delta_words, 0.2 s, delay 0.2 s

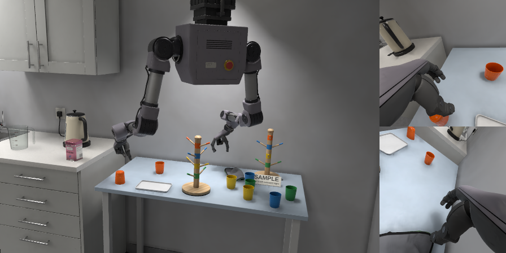R 218 619 2086, 13 99 -6, -91 15 39, 71, tips 15 4 124, 24 89 125, 5 90 126, -11 40 66, -27 38 59. L -342 615 1891, 30 94 13, 46 -2 -89, 63, tips 15 -8 124, 24 -86 125, 5 -87 125, -11 -40 66, -27 -37 59. Base. Camera 1568, 1 22 98, 100 -3 0

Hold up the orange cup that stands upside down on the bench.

R right 0 open 1t500500500i500500500m500500500r500500500l500500500 L left 36 down 34 near 36 tipnear 7 cw 1 tipleft 17t500500500i500500500m500500500r500500500l500500499 B500500500
